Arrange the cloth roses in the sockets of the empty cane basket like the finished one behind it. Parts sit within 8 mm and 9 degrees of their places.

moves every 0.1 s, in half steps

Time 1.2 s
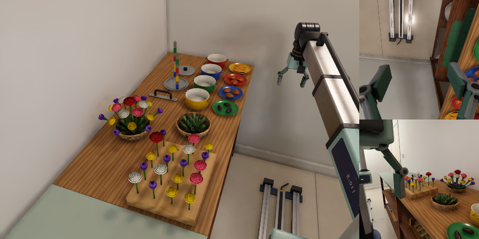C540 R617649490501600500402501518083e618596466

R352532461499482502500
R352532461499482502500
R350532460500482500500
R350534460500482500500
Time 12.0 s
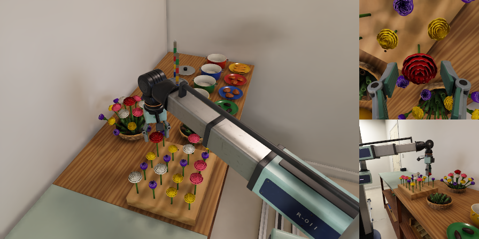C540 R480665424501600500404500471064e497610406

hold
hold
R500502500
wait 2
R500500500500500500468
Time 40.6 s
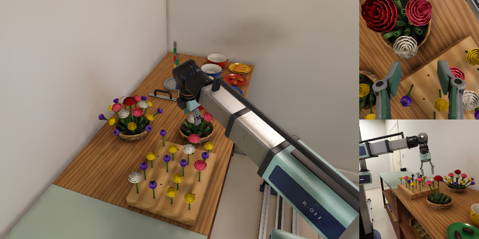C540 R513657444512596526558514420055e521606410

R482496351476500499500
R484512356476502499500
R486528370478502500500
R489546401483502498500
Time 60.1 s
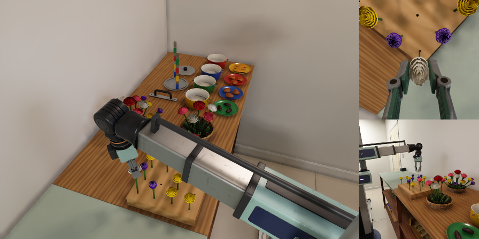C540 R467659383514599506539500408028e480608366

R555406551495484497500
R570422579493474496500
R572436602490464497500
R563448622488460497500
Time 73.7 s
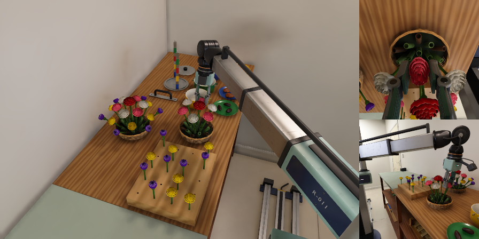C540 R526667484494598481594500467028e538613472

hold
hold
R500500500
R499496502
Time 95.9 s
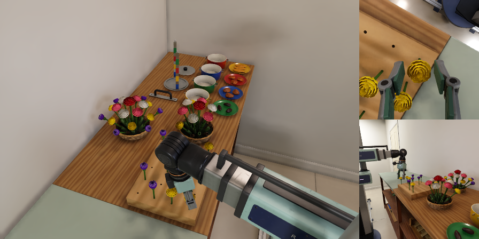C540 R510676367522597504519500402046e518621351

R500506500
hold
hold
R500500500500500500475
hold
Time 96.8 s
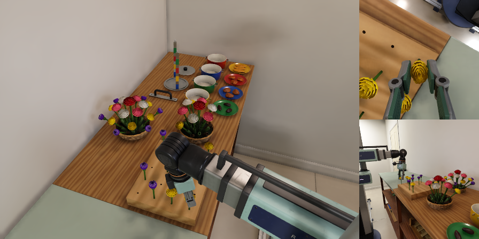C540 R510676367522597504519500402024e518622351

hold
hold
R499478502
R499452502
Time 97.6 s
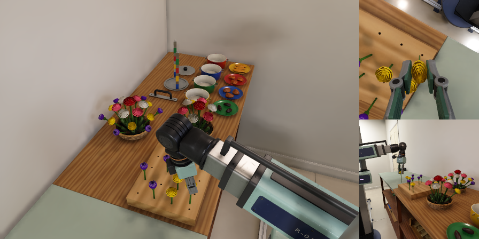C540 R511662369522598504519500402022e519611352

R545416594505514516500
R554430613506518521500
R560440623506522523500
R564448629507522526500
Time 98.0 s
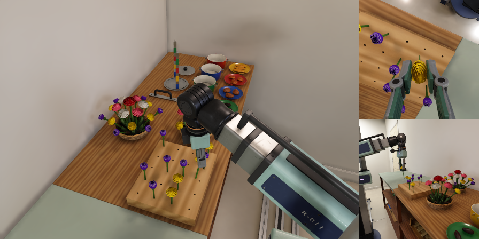C540 R519649386511599505508504400022e529600365

R565454632507522526500
R565464635506522528500
R565478635505522527500
R567494635503522526500
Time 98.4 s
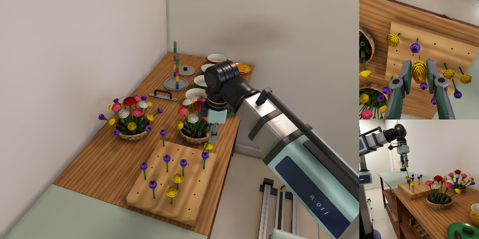C540 R528644404498600507497507400022e543595381

R567508635503522526500
R567520635503522526500
R566532633503522526500
R565540630502522528500
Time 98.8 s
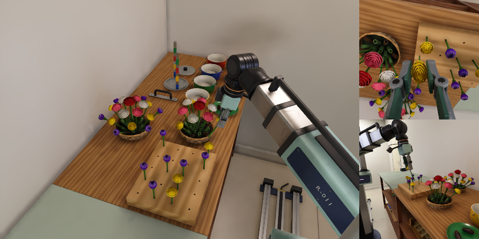C540 R539647428484598509483506402022e557597398

R564546629500522527500
R562552628500522527500
R556558626498522526500
R547564619498520521500
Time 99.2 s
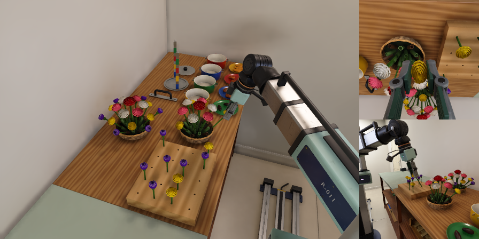C540 R548655447471595511471502404022e570604415

R528566598498514517500
R509562573
R499544544
hold
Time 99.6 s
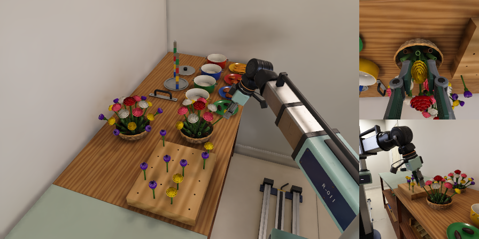C540 R550664459466593512467500406022e575613427

hold
hold
hold
R491514505
R483526507
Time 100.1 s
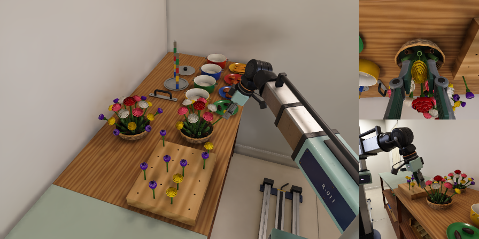C540 R550665459466593512467500406022e575614428

R478534509
R478536509
R478534509
R478534509
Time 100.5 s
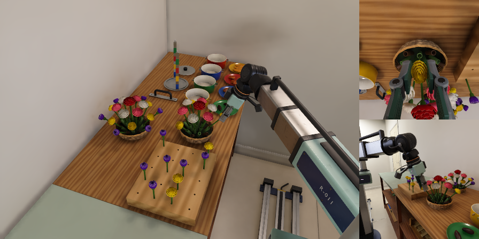C540 R547670461466593512467500406022e572619430

R479534507
R481530506
R487520505
hold
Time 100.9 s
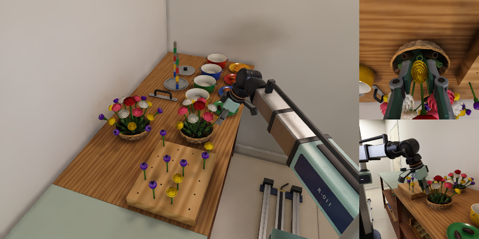C540 R544675462466593512467500406022e569623431

hold
hold
hold
R500500500500500500524
hold
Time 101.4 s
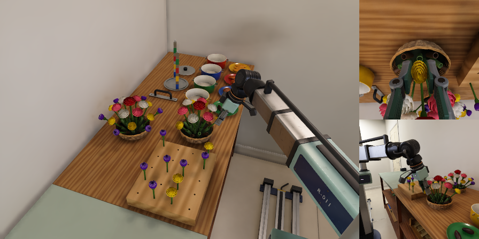C540 R543675462466593512467500406022e569623431

hold
hold
hold
hold
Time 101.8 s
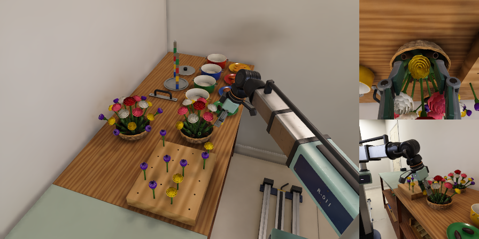C540 R543675462466593512467500406046e569623431

R506490496
R517472493
R519456476500502500500
R512446453496504498500
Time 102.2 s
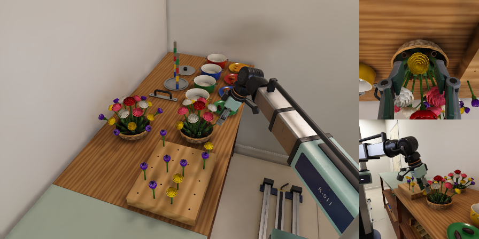C540 R545672461466593512466500406046e571620430

R490450424494510495500
R466460397488518492500
R444472379484526488500
R431480368480530486500
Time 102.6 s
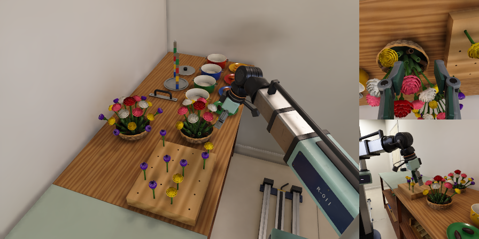C540 R542665448470595510459497409046e566614418

R425488367481532484500
R421490366481532484500
R420492367482532482500
R418494366482532482500
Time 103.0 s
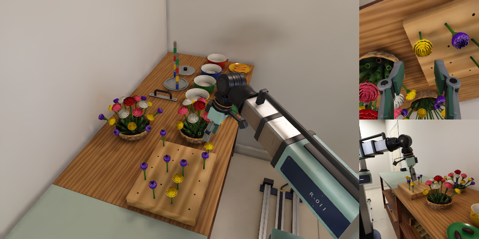C540 R528663424481598504442492419046e552611402

R418496368484532483500
R418496368485534481500
R418496368486534482500
R418498366486534482500
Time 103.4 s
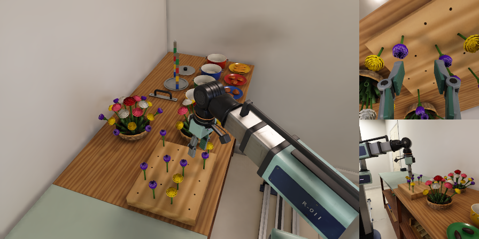C540 R517663407490599500429493430046e537610387

R418502366486532482500
R418504366487532480500
R420512372487532480500
R425522381491528482500
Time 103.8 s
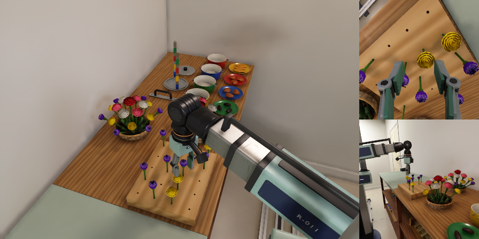C540 R503664384501600494416497445046e522610372

R439538401493522488500
R457556430
R476562459
R487560480
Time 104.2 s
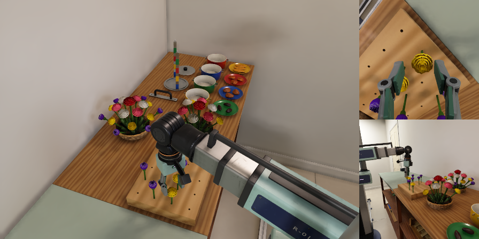C540 R496672373505600492413500452046e514616363

R495544493
hold
R500512500
hold
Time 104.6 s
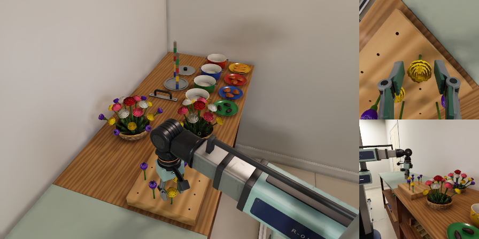C540 R496676372505600491412500452046e513621362

hold
hold
R500500500498500499475
hold
hold
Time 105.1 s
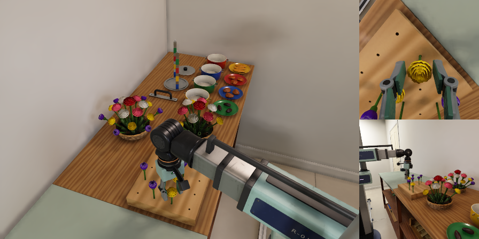C540 R496676372505599491412500452042e513621362

hold
hold
hold
R500500500500500500495
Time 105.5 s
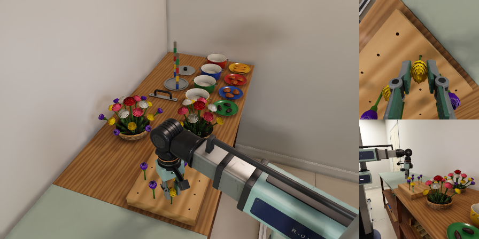C540 R496676372505599490412500452024e513621362

hold
hold
hold
R500500500500500500490
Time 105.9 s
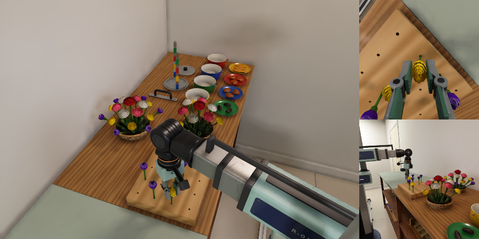C540 R496676372505599490412500452021e513621362

R500500500500500500490
hold
R500500500500500500505
R500500500500500500505
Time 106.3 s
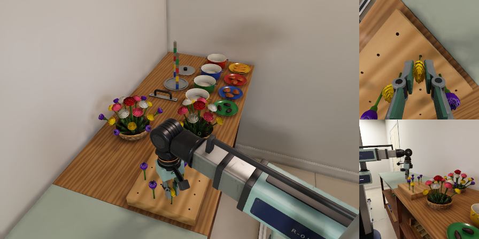C540 R496676372505599490412500452016e513621362

hold
hold
hold
hold
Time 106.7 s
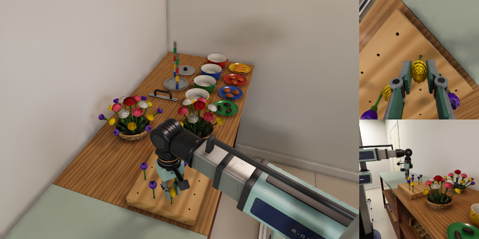C540 R496676372505599490412500452022e513621362

R500500500500500500497
hold
R500500500500500500496
R500500500500500500509
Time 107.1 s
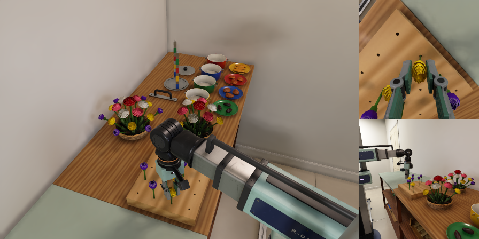C540 R496676372505599490412500452021e513621362

hold
hold
hold
hold
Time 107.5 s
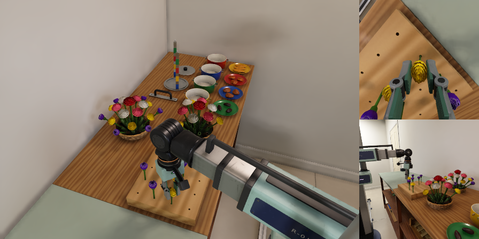C540 R496676372505599490412500452022e513621362

hold
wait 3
R500480500
R500456500
R502426501
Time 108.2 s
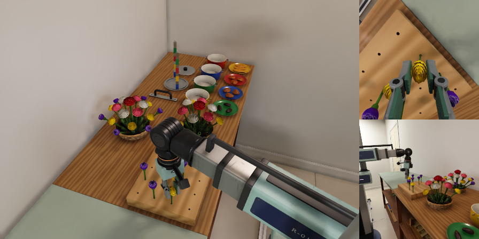C540 R496674372505599490413500452022e513619362

R507408504502500501500
R529410510506502501500
R552424521511506501500
R576446544519510503500
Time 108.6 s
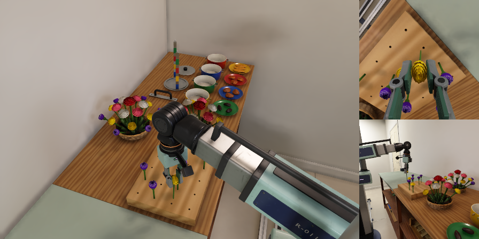C540 R498662373505600492412500452022e516608362

R586464569524514505500
R581480598530518506500
R569488618532518507500
R556494632534520508500
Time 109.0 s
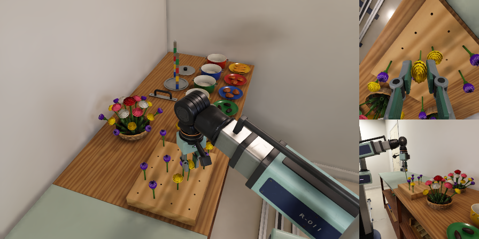C540 R510656384502600504409503459022e528604366

R549498640536518509500
R547502641536518509500
R544506642535518510500
R544510642535518510500
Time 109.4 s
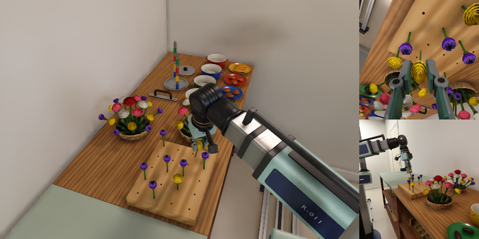C540 R519656407498597524405505470022e536606375

R542514641534518512500
R537522638534518512500
R530530630531516513500
R520538610524512510500
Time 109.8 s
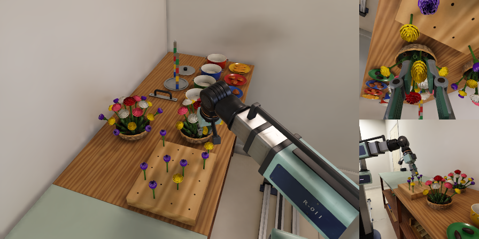C540 R525659428495591541402503480022e542610385

R510542583
R504532551
R500520527
R499508511502500501500
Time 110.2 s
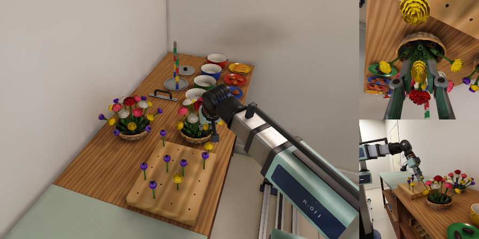C540 R526664439494588546401502483022e543616391

hold
hold
hold
R504514506
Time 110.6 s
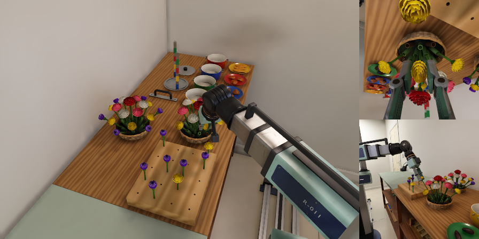C540 R526664439493588547401502483022e543616392

R505526513
R504534520
R500534522
R497534523
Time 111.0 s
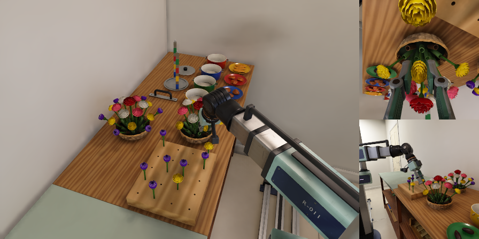C540 R527669442493588547401502483022e543620394

R496536522
R496534522
R495530520
R497520514
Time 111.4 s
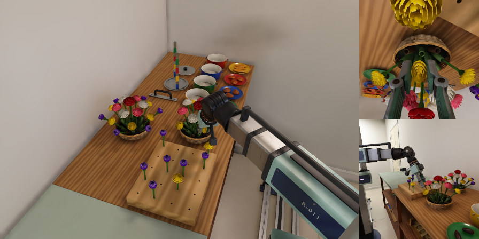C540 R526674446494588547401502483022e543624397

hold
hold
hold
R500500500500500500524
hold
